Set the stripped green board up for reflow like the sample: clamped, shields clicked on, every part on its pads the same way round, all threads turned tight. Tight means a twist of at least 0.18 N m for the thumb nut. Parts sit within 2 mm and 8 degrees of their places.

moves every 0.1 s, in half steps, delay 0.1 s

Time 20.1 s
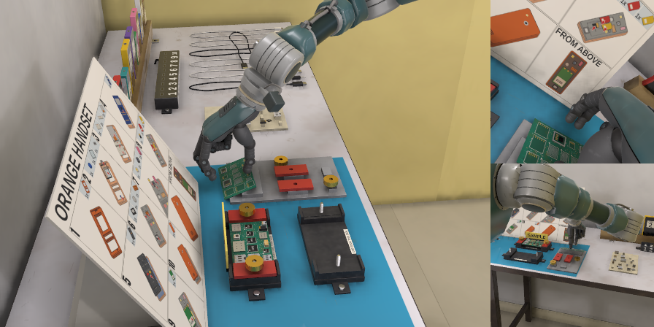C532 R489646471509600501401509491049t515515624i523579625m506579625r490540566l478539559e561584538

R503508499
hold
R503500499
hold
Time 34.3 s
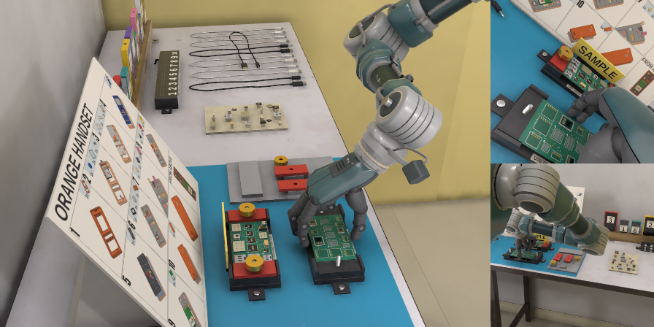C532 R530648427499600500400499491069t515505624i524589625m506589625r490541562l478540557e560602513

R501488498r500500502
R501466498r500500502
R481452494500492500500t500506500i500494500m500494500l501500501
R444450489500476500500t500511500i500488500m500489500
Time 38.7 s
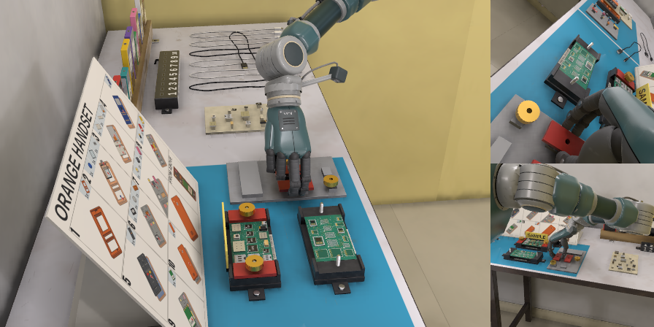C532 R519648464500600500510500400025t515526624i524566626m506566625r490540565l479539559e564576547

R503494497t500506499i499497499m500497499r500500497l501501498
R503482497l501501498
R503478499
Rr500501498l500501498
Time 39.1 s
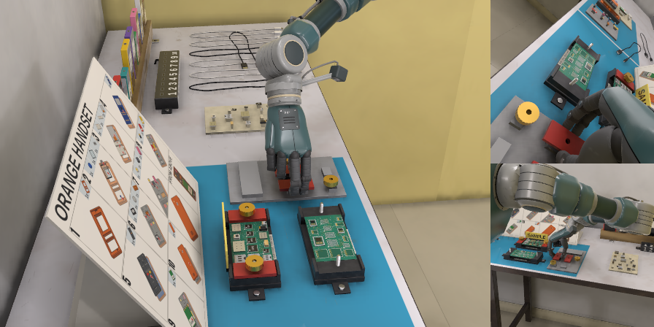C532 R519647464500600500510500400025t515527624i523567625m506567625r490540561l479540555e564575547

hold
R501498498
hold
R501494496
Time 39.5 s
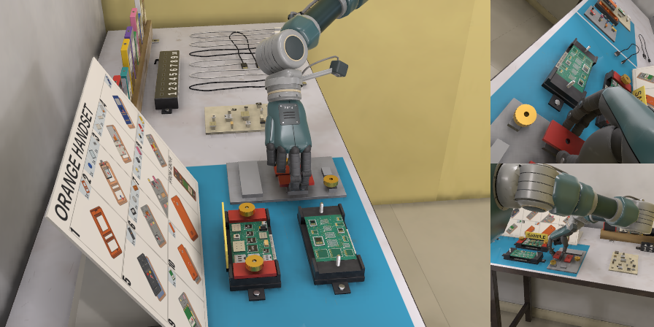C532 R519645464500600500510500400025t515527624i523567625m506567625r490541559l479541553e564575548

R503476497
R504454491e495476507
R511446457
R521454414
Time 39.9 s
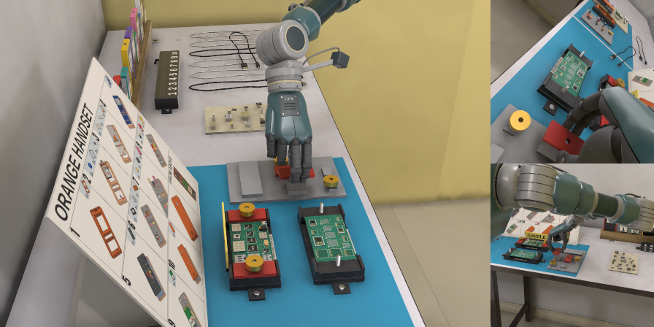C532 R519640463500600500509500400025t515527624i523567625m506567625r490541559l479541553e564572548

R529474378
R531490364e443512426
R533498358e442514412
R532498360e445512405
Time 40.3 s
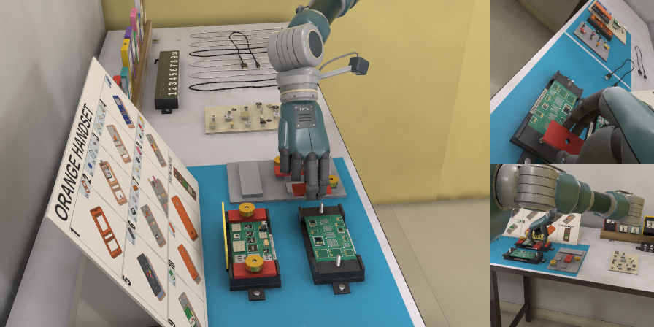C532 R524635439500600500510500400025t515527624i523567625m506567625r490541559l479541553e555573538

R532502371
R528508386
R521520420
R511530455
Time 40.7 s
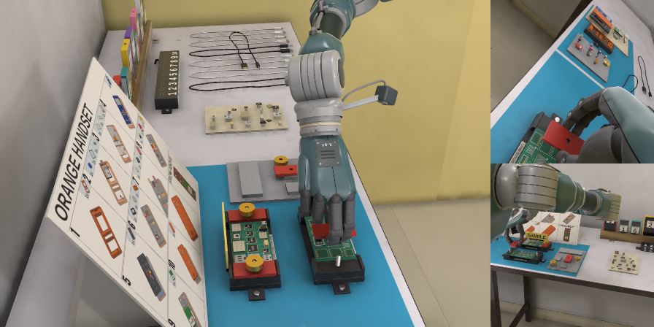C532 R530636415500600501510501400025t515527624i523567625m506567625r490541559l479541553e545576519

R504524484
hold
R503500499
hold
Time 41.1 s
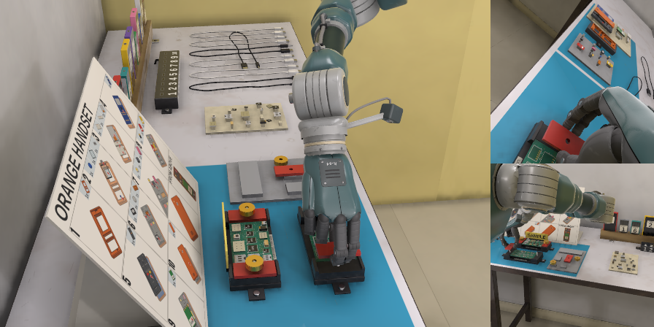C532 R531640411500600500509500400025t515527624i523567625m506567625r490541559l479541553e545579514

hold
R503504497497500497500
R504506495495498496500
hold
R501500496498500499500
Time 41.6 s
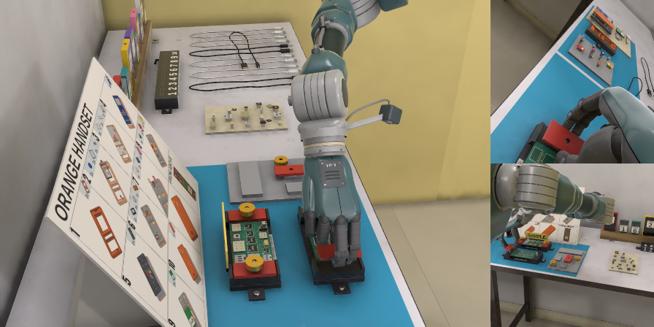C532 R531641411502600498510498401025t515527624i523567625m506567625r490541559l479541553e545580514

hold
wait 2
R504500500
R504500500500498500500
hold
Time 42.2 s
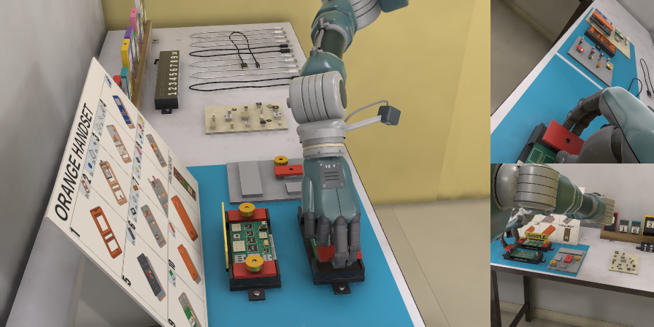C532 R531641411502600497510497401025t515527624i523567625m506567625r490541559l479541553e545580514

hold
hold
R503508499
R503516499
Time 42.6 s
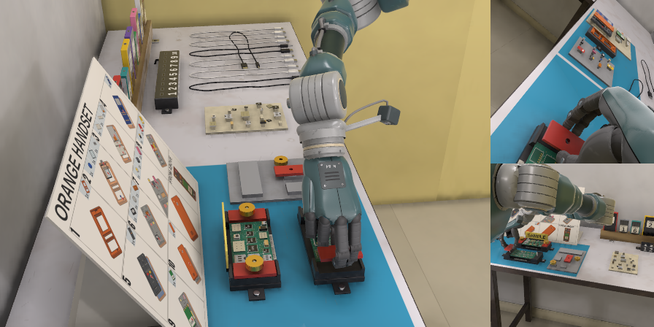C532 R531641411502600497511497401025t515527624i523567625m506567625r490541559l479541553e546580514

R503522499
R503520499
hold
R503504499
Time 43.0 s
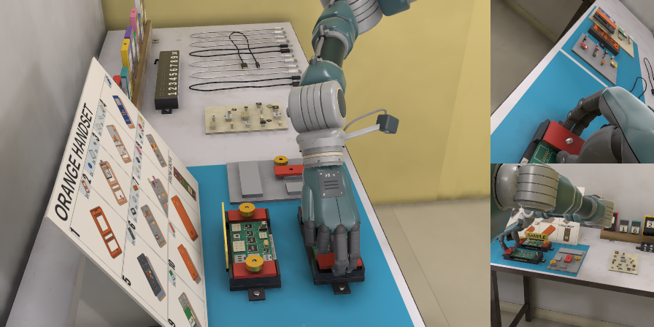C532 R531645411502600497511497401025t514527624i523566625m506567625r490541559l479541553e546582513

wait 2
Rt501503500i500499500m500498500
Rt501500500i500499500m500499500
Rt500499500i500501500m500501500
Rt500498500i500502500m500502500
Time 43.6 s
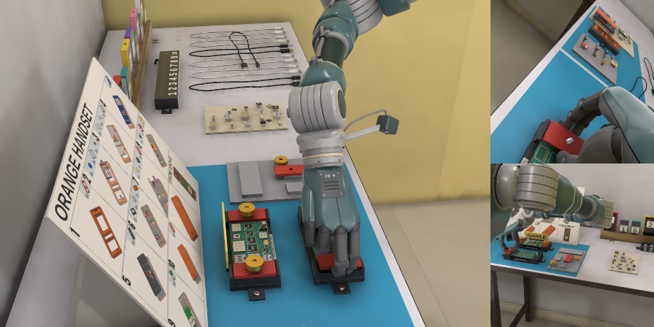C532 R531645411502600497511497401025t514527624i523567626m507567626r490541559l479541553e546582513

Rt500497500i500503500m500503500
Rt500496500i500503500m500503500
Rt500494500i500503500m500503500
Rt500494500
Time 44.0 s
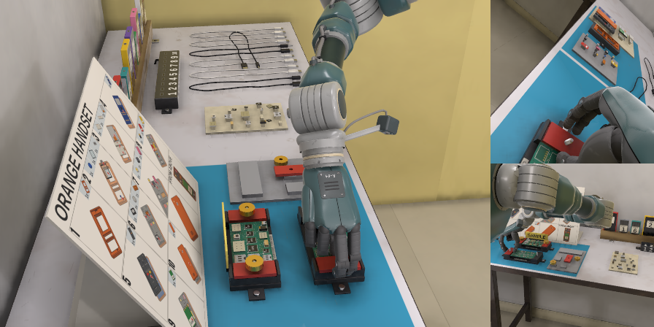C532 R531645411502600497511497401030t514526624i523570626m507570626r490541559l479541553e546582513

Rt500494501
hold
R502490501500502500500
R500470504t500496500
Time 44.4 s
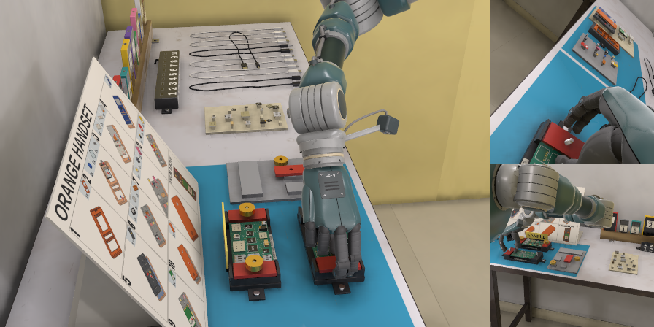C532 R532645411502600497511497401036t514521624i523572626m507572626r490541559l479541553e546582513

R495454524500514500500t501500500m500499500r500500501l500499501
R487454559502534501500t501503500r500500503e513466570
R479472597502554501500i500499500r500500504l500499502
R473486621502566501500
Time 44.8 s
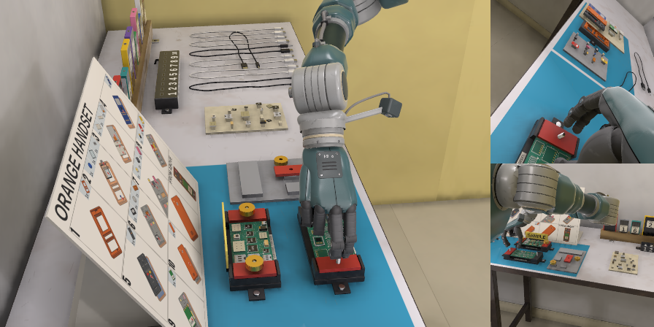C532 R530638416502600498500498400037t515520625i523572626m507571626r490541560l479540554e547578520

R472496629500570500500l500500502
R472500631502572501500r500500502
R471500628502572501500l500500502
R471500628502574501500r500500502
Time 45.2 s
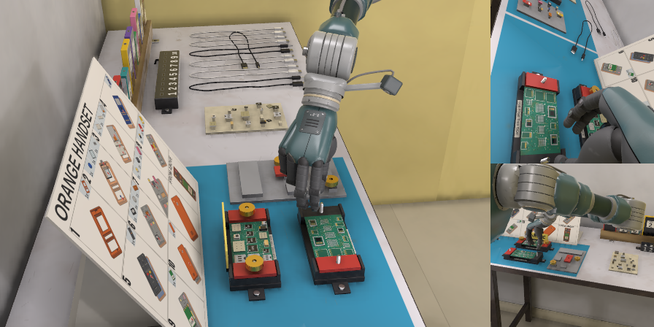C532 R524637442500600498454498411034t515522625i523571626m507571626r490541564l478540556e560576542

R470500630503574499500l500500502
R470500630503572499500r500499501e563478557
R471504622503568499500e554476547
R476514609502562501500l501499501
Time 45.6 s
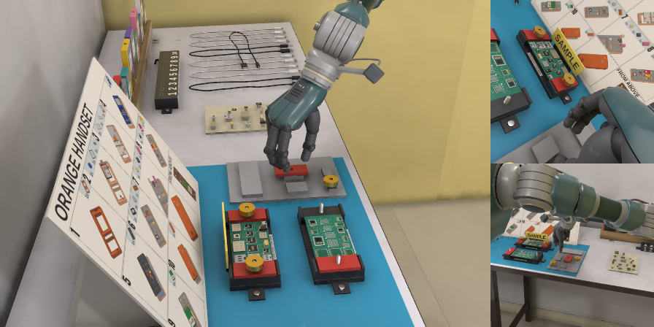C532 R518637468500600499417499445034t515522625i523571626m507571626r490541566l478540558e574573556

R483526580500546500500
R492536542500524500500
R497532512
R500520500502502501500
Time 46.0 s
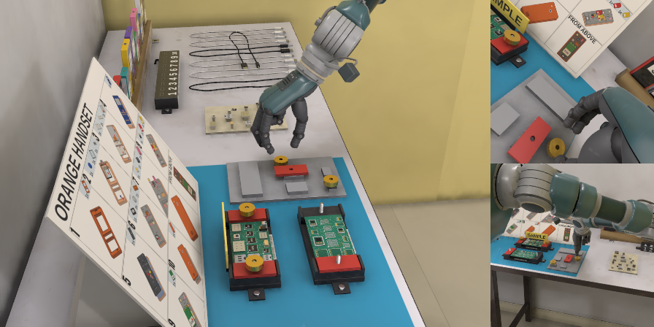C532 R514641486500600499403500474034t515522625i523571626m507571626r490540566l479539559e581572561

hold
hold
hold
R503510497
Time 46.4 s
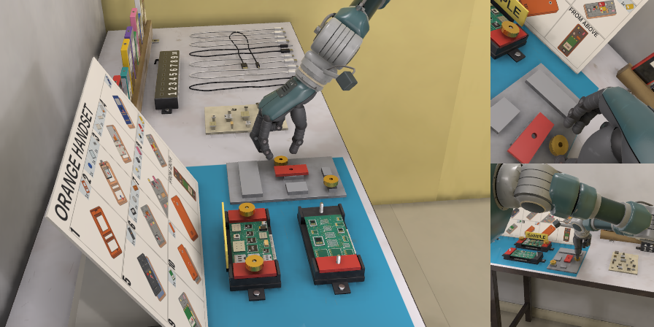C532 R513644486500600500403500475034t515522625i523571626m507571626r490540566l479539559e581574560

R503522497
R503528497
R501522496
R501512496
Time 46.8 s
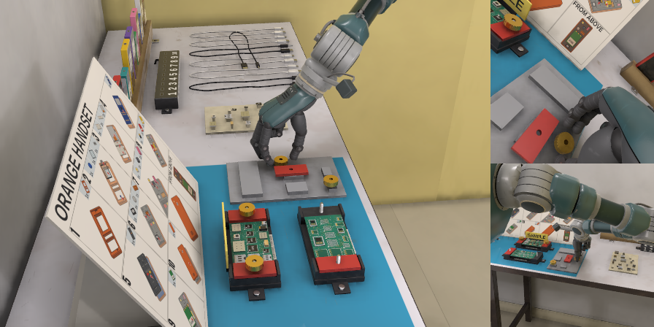C532 R513648486500600500403500475034t515522625i523571626m507571626r490540566l479539559e581575559

hold
R503500499
Rt500504500i500496500m500496500
Rt500510500i500491500m500491500
Rt500509500i500493500m500493500
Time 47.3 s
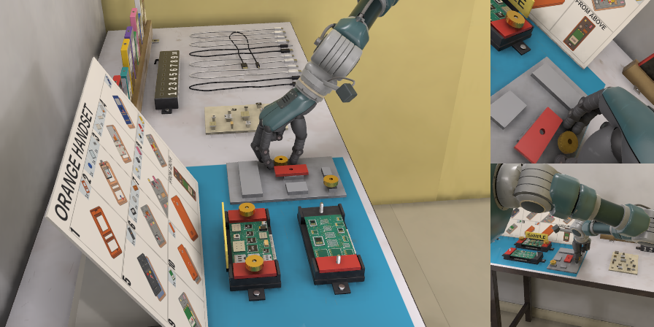C532 R514649485500600500403500475031t515523625i523569626m507569626r490540566l479539559e581576559

Rt500508498i500497499m500497499r500500499l500500499
Rt501511497i500495499m500495498r500500497l500500498
Rt501512496i499494498m499494497l501500497
Rt501508498i499495499r500500497
